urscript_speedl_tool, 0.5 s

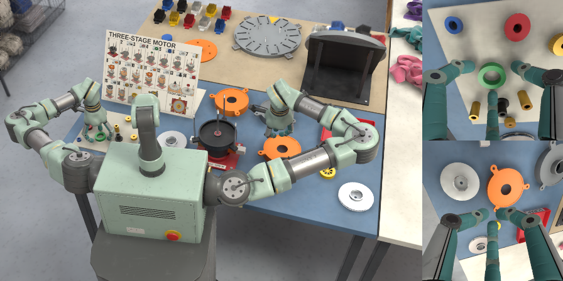R 224 1188 1134, 7 97 25, 76 -21 62, 13, tips 0 -15 146, 12 7 147, -13 7 147. L -449 1387 1311, 0 100 0, -15 0 99, 61, tips 0 39 146, 33 -19 147, -33 -19 147. Base. Camera 2211, 0 74 68, 100 0 0

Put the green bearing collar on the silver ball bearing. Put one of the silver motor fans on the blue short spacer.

speedl(in_tool([-0.198, 0.095, 0.090, 0.11, -0.12, 0.61]), a=5) # right
rq_move(231) # right
set_thumb([0.000, 0.000, 0.000]) # right
set_index([0.000, 0.000, 0.000]) # right
set_middle([0.000, 0.000, 0.000]) # right
speedl(in_tool([-0.001, 0.000, 0.000, 0.00, 0.00, 0.00]), a=5) # left
rq_move(143) # left
set_thumb([0.000, 0.000, 0.000]) # left
set_index([0.000, 0.000, 0.000]) # left
set_middle([0.000, 0.000, 0.000]) # left
set_base([0.000, 0.000, 0.000])
